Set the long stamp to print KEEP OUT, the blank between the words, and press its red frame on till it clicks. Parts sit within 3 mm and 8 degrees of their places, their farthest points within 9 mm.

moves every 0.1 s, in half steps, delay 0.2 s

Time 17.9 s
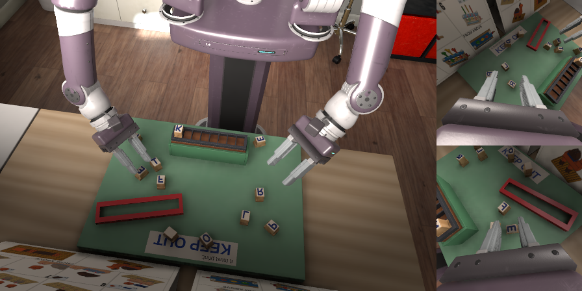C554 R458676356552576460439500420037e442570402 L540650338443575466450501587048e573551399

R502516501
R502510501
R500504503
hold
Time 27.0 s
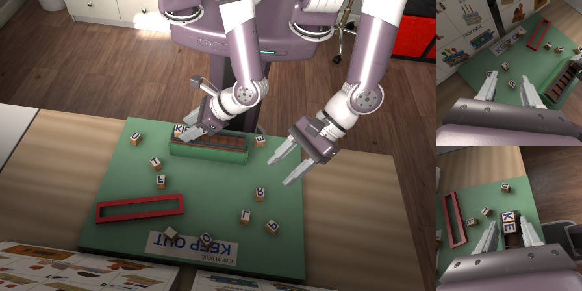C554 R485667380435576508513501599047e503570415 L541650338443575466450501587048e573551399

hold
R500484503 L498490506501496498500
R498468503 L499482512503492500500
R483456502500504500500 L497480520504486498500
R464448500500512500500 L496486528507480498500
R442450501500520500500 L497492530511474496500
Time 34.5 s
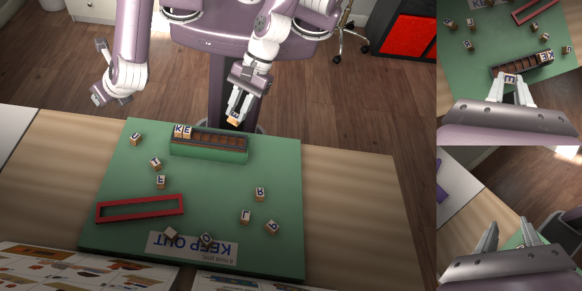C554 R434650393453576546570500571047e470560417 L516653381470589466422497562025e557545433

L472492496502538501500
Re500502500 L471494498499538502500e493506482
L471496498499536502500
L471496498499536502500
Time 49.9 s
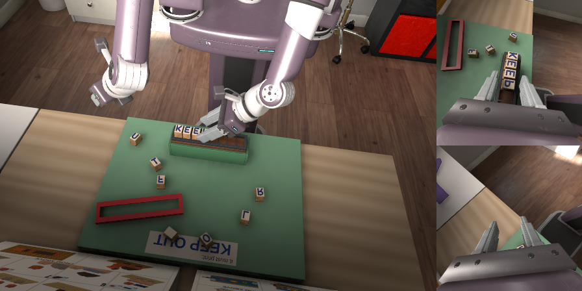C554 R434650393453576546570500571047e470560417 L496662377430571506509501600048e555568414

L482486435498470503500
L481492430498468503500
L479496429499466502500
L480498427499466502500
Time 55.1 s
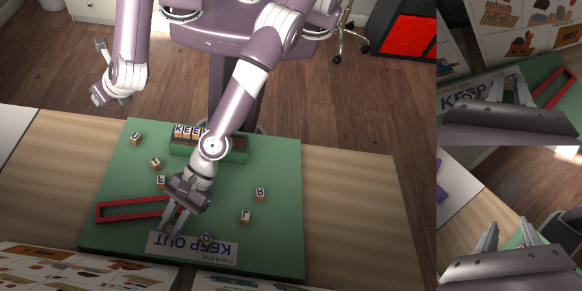C554 R434650393453576546570500571047e470560417 L480674314456567441420500560025e537593397

L523452563504532498500
L524462567504534498500
L526470568503534500500
L526474571503534500500
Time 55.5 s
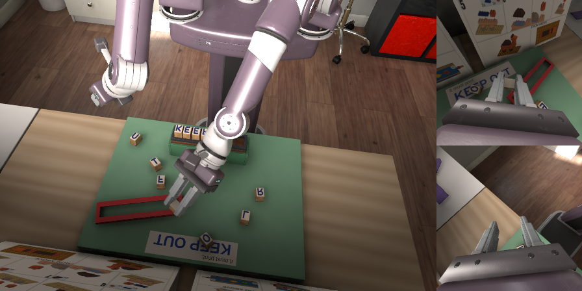C554 R434650393453576546570500571047e470560417 L484662326446568451434501575025e544579402

L526478571503534500500
L525480572503536500500
L525484572502536501500
L527488574502536501500
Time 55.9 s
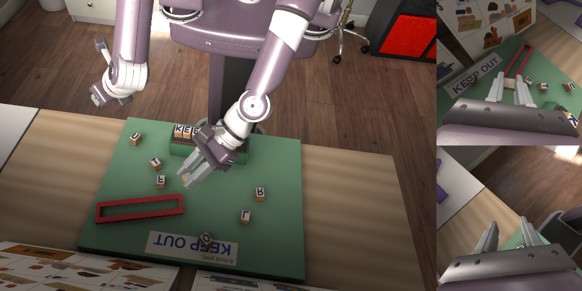C554 R434650393453576546570500571047e470560417 L489657341436569467454500589025e551571407

L528490575502534501500
L528492575502534501500
L529496578500536500500
L528500575499536502500
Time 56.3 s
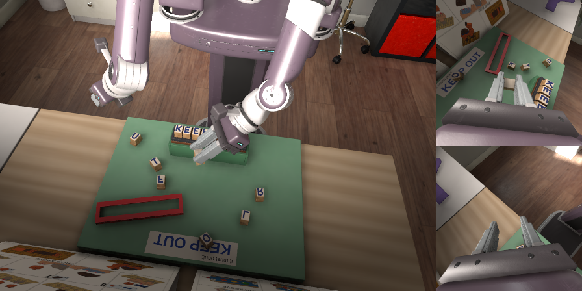C554 R434650393453576546570500571047e470560417 L495654357429568484478500598025e556566412

L526504571500532500500
L523506563500528500500
L519510547500522500500
L514512534502516501500
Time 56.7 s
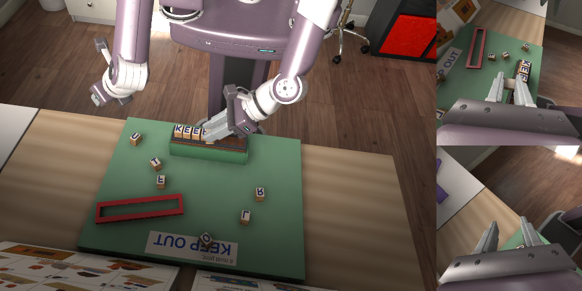C554 R434650393453576546570500571047e470560417 L501655372427568501502501600025e559564415

L508512519502510501500
L503508510
L502502504498502499500
hold
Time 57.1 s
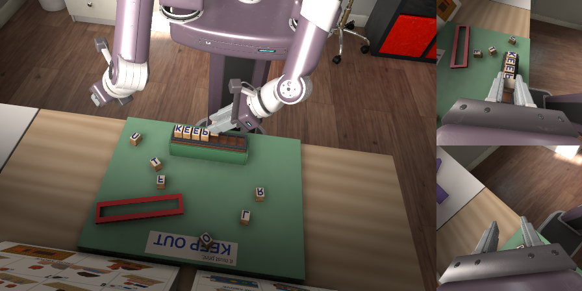C554 R434650393453576546570500571047e470560417 L503658378427568509512501599025e560565414

L500498503500500500500
hold
hold
hold
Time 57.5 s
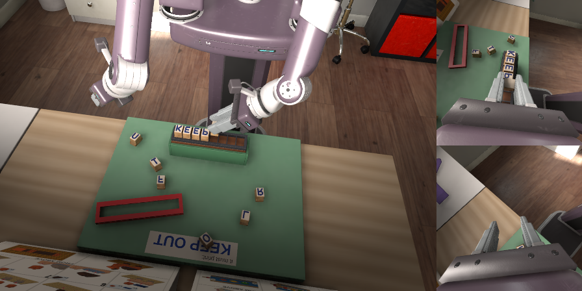C554 R434650393453576546570500571047e470560417 L503658378427568509513501599025e560565414

hold
L500500500
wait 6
L500504503
L500510503
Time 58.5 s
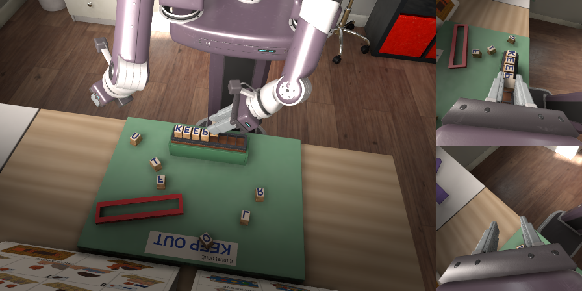C554 R434650393453576546570500571047e470560417 L503658378427568509513501599025e559565414

L500514503
L502518501
L500516500
L500514500
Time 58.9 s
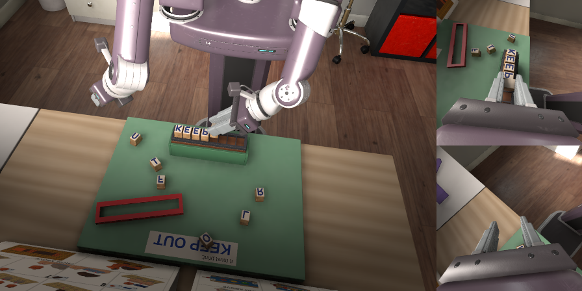C554 R434650393453576546570500571047e470560417 L503661378427568509513501599025e559568413

L500512503
L500512503
L502512501
L502510501
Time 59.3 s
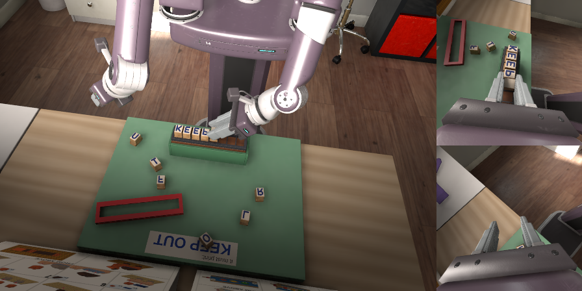C554 R434650393453576546570500571047e470560417 L503664378427568509513501599025e558570412

hold
hold
hold
L500500503500500500523
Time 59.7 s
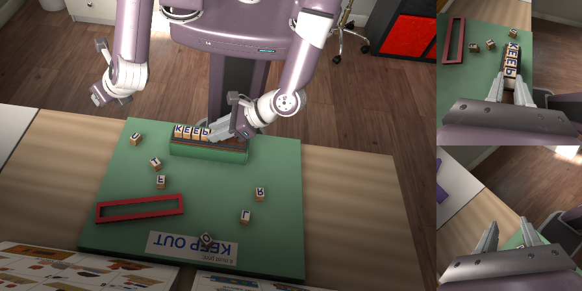C554 R434650393453576546570500571047e470560417 L503666378427568509513501599025e558571411

hold
hold
L502498501
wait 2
L502486501
L501474496500498500500
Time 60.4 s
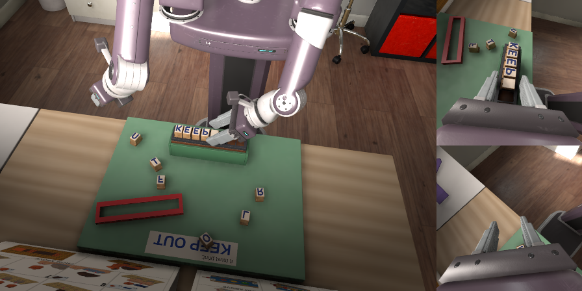C554 R434650393453576546570500571047e470560417 L503666378427568509513501599048e558571411

L499468479500492500500
L498470456500484500500
L497478435500478500500
L497486422499474502500
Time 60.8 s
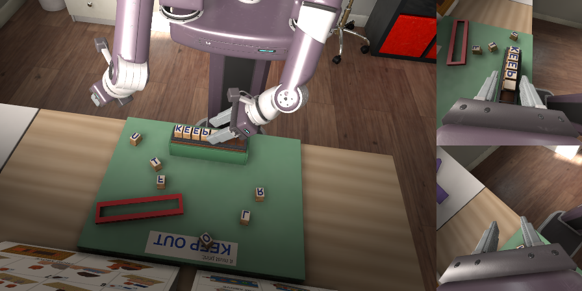C554 R434650393453576546570500571047e470560417 L502661374427568505508501600048e559568411

L496492416499470502500
L496498414500468500500
L496502414500468500500
L497506412498468499500
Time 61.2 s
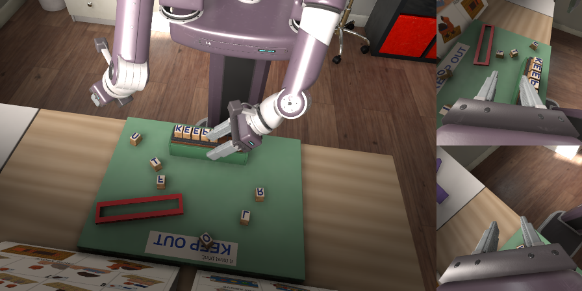C554 R434650393453576546570500572047e470560417 L502659357427568491488500599048e558570406

L497510415498468499500
L497512415498468499500
L497516415498468499500
L497520415497468500500
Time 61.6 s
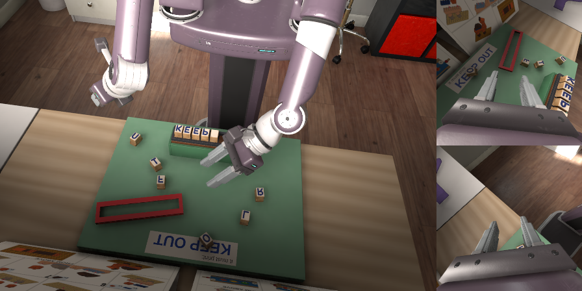C554 R434650393453576546570500572047e470560417 L501661337431568475465499594048e556575399

L498524420497468500500
L499526429497470500500
L501530443498478499500
L500532457498484499500
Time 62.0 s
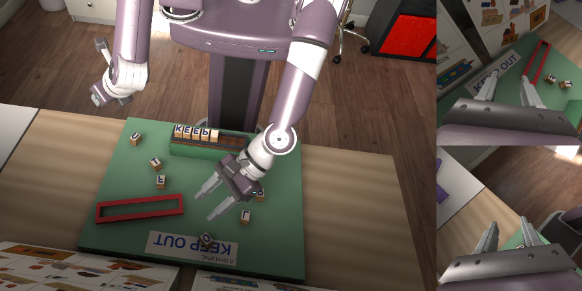C554 R434650393453576546570500572047e470560417 L500666319439568460445500583048e552583392

L499526474497488500500
L500520490
L501510498
L502504501
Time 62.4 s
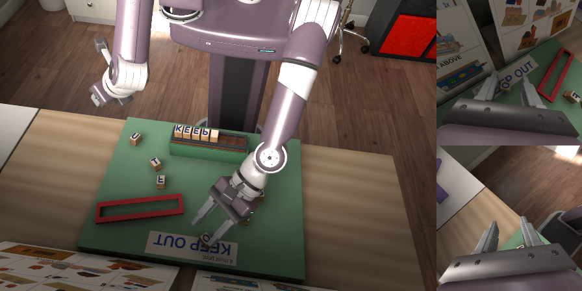C554 R434650393453576546570500572047e470560417 L500672311444568453436500577048e550590389

hold
hold
hold
L502504501500498500489
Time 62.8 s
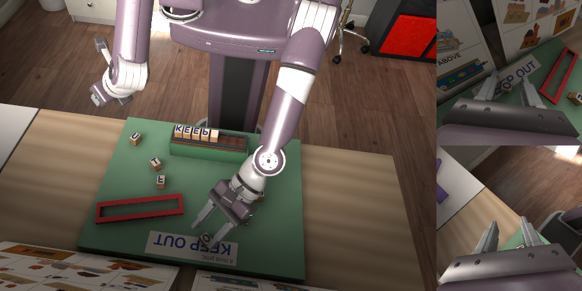C554 R434650393453576546570500571047e470560417 L500674310444568452436500577048e550591389

L502512501
L500520503
L502522504
L502520504
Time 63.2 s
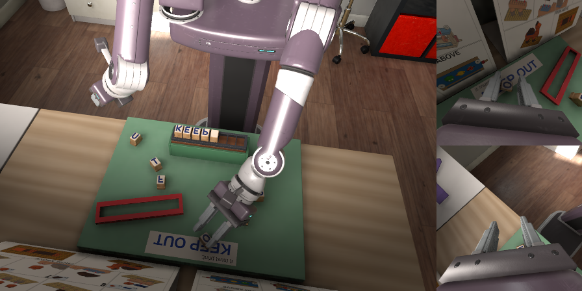C554 R434650393453576546570500571047e470560417 L500677310444568452435501576037e550594389

L502514501
L502510501
L502504501
hold
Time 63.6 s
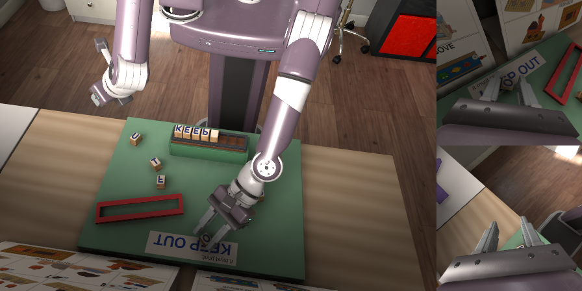C554 R434650393453576546570500571047e470560417 L500680310444568452435500576037e550597389

hold
hold
L500498503500500500484
hold
hold
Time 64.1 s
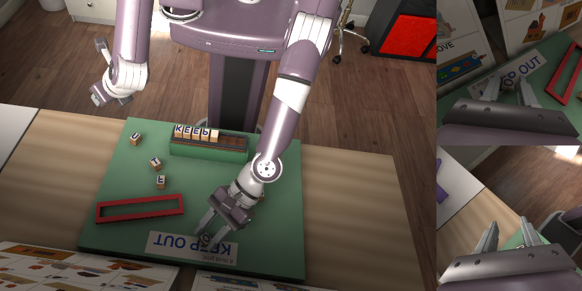C554 R434650393453576546570500571047e470560417 L500681311444568452435500576034e550597389

L502498501
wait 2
L500484503
L501468506
L503450515500504500500
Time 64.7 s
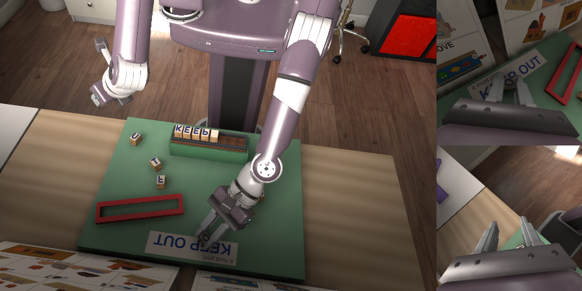C554 R434650393453576546570500571047e470560417 L500680311444568452435500576025e550596389

L505440529500510500500
L508434549500520500500
L509436570500526500500
L511446584502532501500e525442539
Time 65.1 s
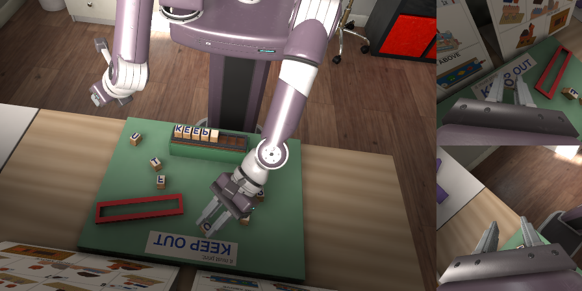C554 R434650393453576546570500571047e470560417 L501668317441568456441501581025e552584393

L512458590502534501500e526456538
L514466594503536500500
L513472598503538500500
L514480599503536500500
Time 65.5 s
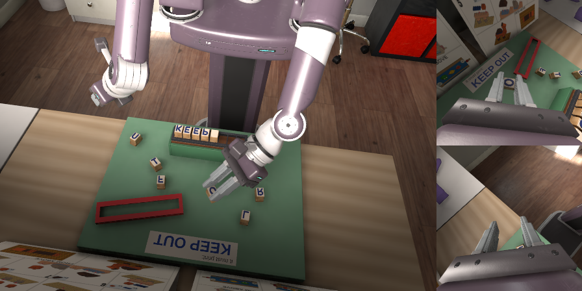C554 R434650393453576546570500571047e470560417 L503658335432568471462501592025e557573402

L515484602502536501500
L515488602500538500500
L513494601501538498500
L514500594503534500500
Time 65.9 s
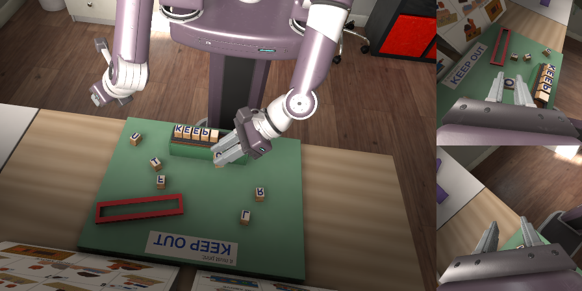C554 R434650393453576546570500571047e470560417 L506654357427568489487501599025e561566410

L513506581502528501500
L511510561500522500500
L506512545501516498500
L503510525501510498500
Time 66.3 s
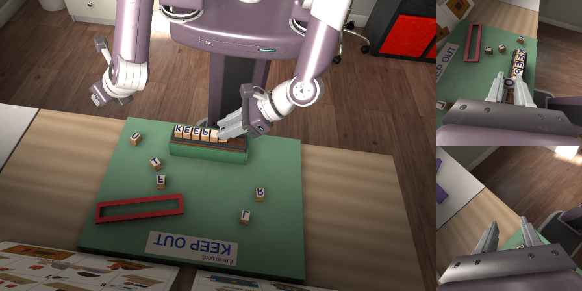C554 R434650393453576546570500571047e470560417 L509656374427568505508501600025e563564414

Re500502500 L503508512e497500490
L502504504
hold
hold
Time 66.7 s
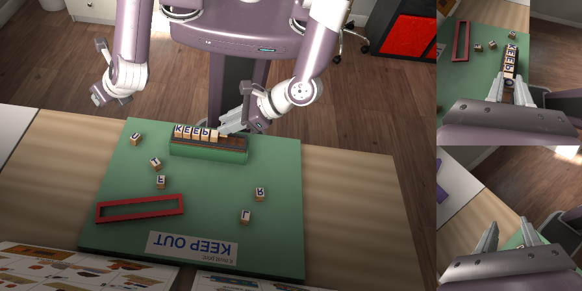C554 R434650393453576546570500571047e470560417 L509658377428569508512501599025e562564413

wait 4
Re502508507 L500504503
L500510503
L499514502
L499518502
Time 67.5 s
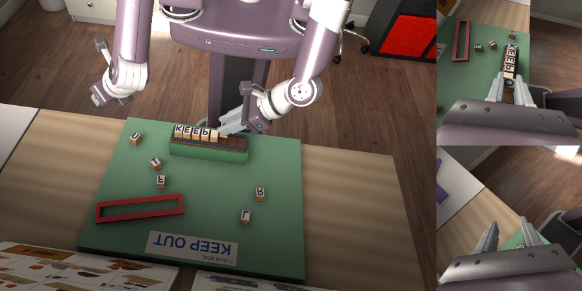C554 R434650393453576546570500571047e471561418 L509659377428569508512500599025e562565413

L500520503
L500514500499500502500
L502512501
L502512501
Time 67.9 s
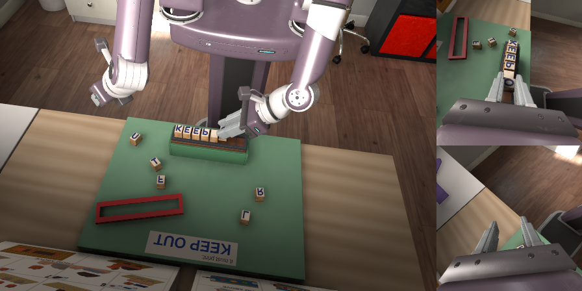C554 R434650393453576546570500571047e471561418 L509663377428569509512500599025e562568412

L502512501
L500510503
L500506503
hold
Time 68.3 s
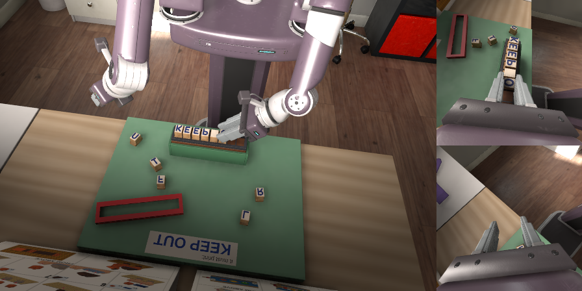C554 R434650393453576546570500571047e471561418 L509666377427568508512501599025e561570410

hold
L502498501500500500523
hold
hold
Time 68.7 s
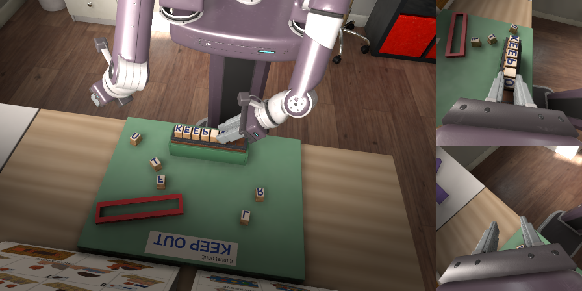C554 R434650393453576546570500571047e471561418 L509666377427568508512501599034e561570410

hold
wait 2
R504486501498498499500 L500486503
R510476497497496498500 L502470501
R520484490495490496500 L510456493500496500500
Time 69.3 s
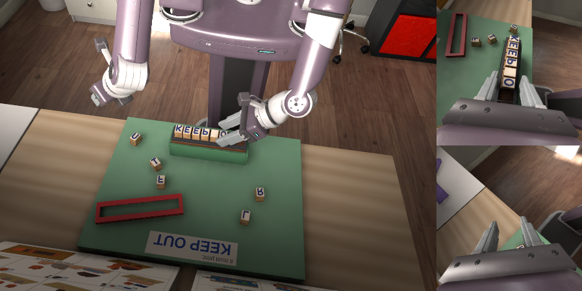C554 R434649393453576545569500572047e471560418 L509665377427568508512501599048e561569411

R532502484493482492500 L523446483500492500500
R540530480491476488500 L543448470500486500500
R543556477490476487500 L560456458500478500500
R536576480491480488500 L575470452500474500500
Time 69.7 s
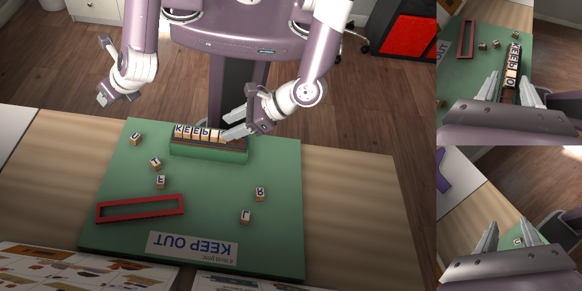C554 R440650389453581535560500580047e474558421 L514655373427568503505501600048e565562414

R527584485493482490500 L582482452501472498500
R516576492495488494500 L584490456501472498500
R510564497496494495500 L586492460500472500500
R504544501 L578496471500476500500
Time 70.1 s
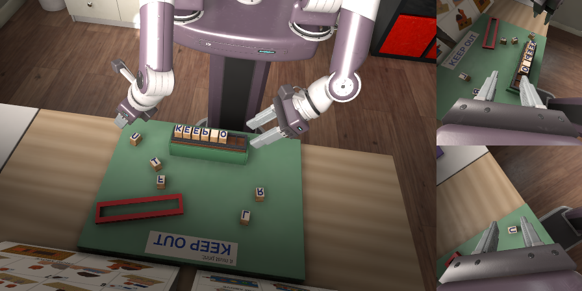C554 R446667385454585526549500587047e476566416 L532650363428568489485500599048e573559415

R502528501 L563500480498480499500
R500514503 L544500486498486499500
R500504503 L529500492501490498500
L514500498
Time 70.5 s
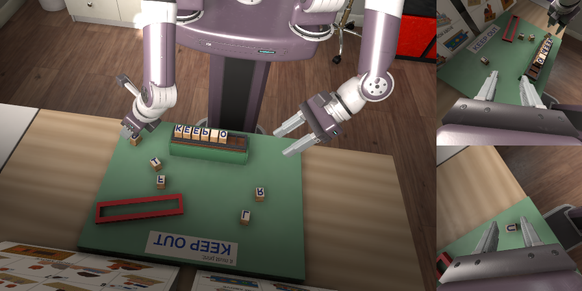C554 R447674385455586525548500587047e476570414 L546650357430568478470501595048e579559416

R499500502
hold
hold
hold
hold
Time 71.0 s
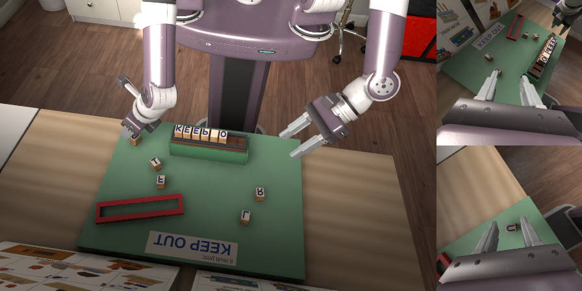C554 R447675385455586525548500587047e476570414 L548650357431569477468500595048e579559416

R500506503500500500489
R499516502
R499522502
R499524502499502502500
R499522502
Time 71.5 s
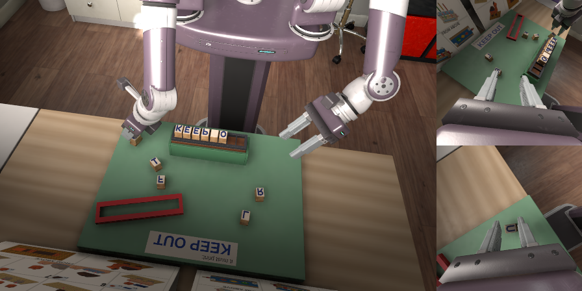C554 R447678385455586525549500587036e476573412 L548650357431569477468500595048e579559416

R500518500
R502510501
R500504503
hold
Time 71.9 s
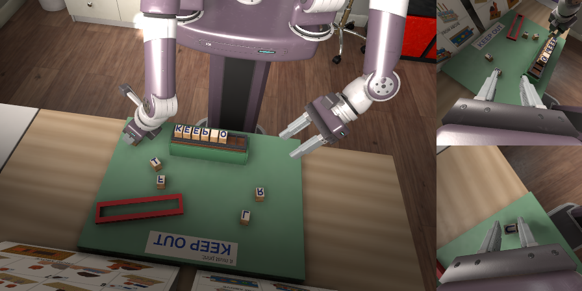C554 R447682385455586525549501587036e476576411 L548650357431569477468500595048e579559416

hold
R499498502500500500484
hold
hold
R502500501
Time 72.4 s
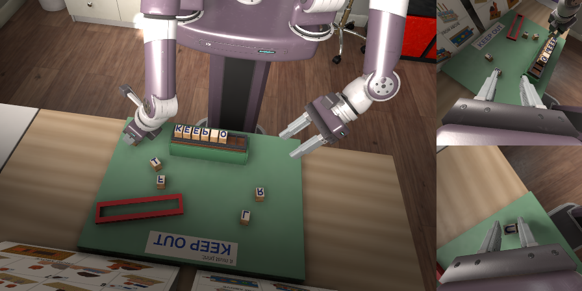C554 R447682385455586525549501587024e476576411 L548650357431569477468500595048e579559416

hold
hold
hold
R500486503
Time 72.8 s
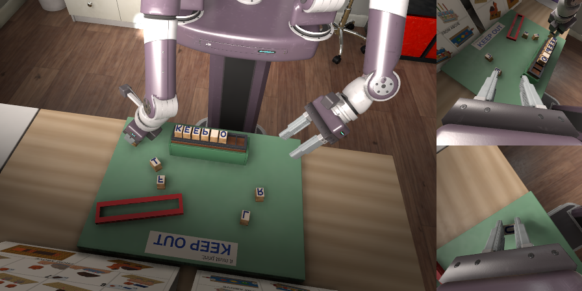C554 R447682385455586525549501587024e476576411 L548650357431569477468500595048e579559416

R500470503498498499500
R503454502496494499500
R506444502493490500500
R511448499493480500500
R515458497496470499500
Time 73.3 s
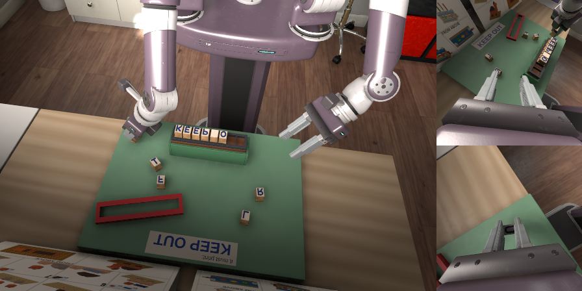C554 R447675385454586521546503589024e477568416 L548650357431569477468500595048e579559416

R518466496496464499500
R519474495496464499500
R521478496497464498500
R521480496497464498500
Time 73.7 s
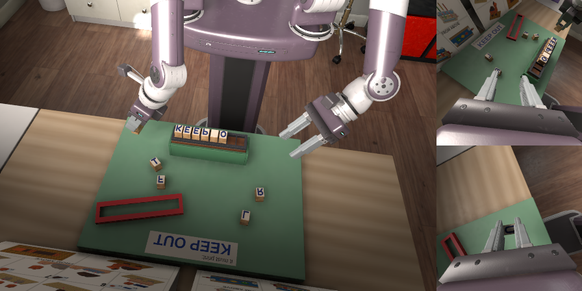C554 R451666384452587506524507597024e479561424 L548650357431569477468500595048e579559416

R521484496498462499500
R521486496498462499500
R521486496498462499500
R524486495498464499500
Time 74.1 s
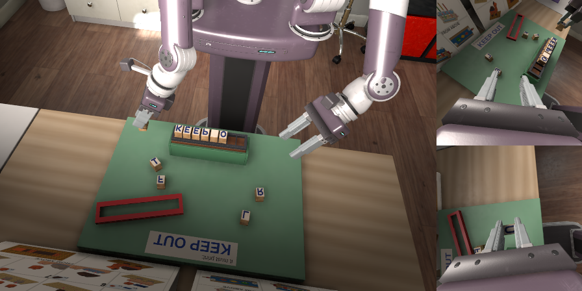C554 R456662383453588491496509600024e481556431 L548650357431569477468500595048e579559416

R524486495500464497500
R524488495501462498500
R525488494503462500500e500494513 Le503488487
R525490494503464500500
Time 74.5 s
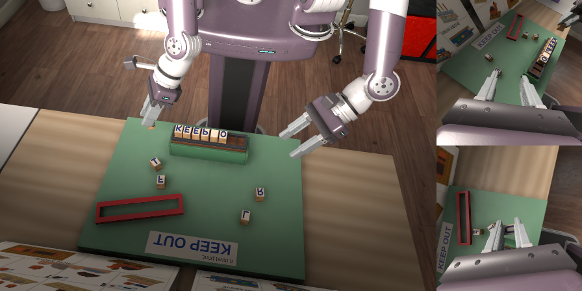C554 R461659382458588477468509594024e481553437 L548650357431569477468500595048e579559416

R525492494503464500500
R526492495503462500500
R528492496501462498500
R527492498501464498500
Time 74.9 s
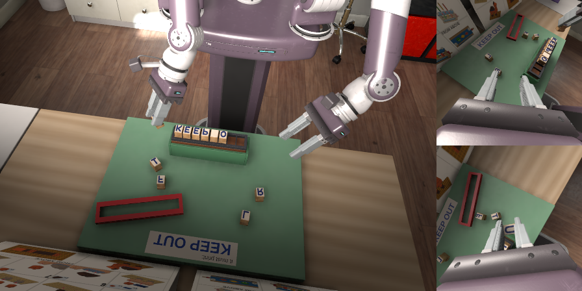C554 R467658380466589469443507582024e482550439 L548650357431569477468500595048e580557414

R526492495501462498500
R526494495501462498500
R528494496501462498500
R530494498501464498500
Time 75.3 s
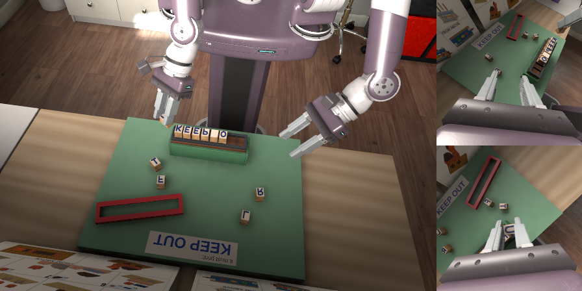C554 R473656379477589461422506562024e481547440 L548650357431569477468500595048e580557414

R530494498501464498500
R530496498500462500500
R531494496498462499500
R530494498498462499500
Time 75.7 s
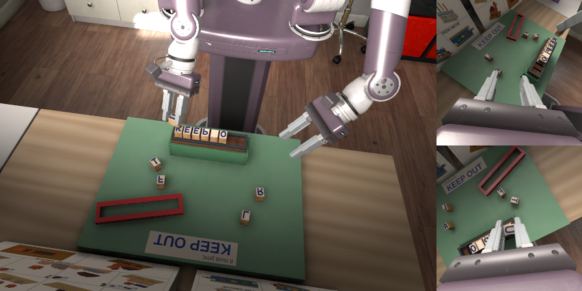C554 R479655378488590457407506537024e481546441 L548650357431569477468500595048e580557414

R530496498500462500500e499492492 Le500502500
R528498499500464500500
R526496499501468498500
R523496500498472499500
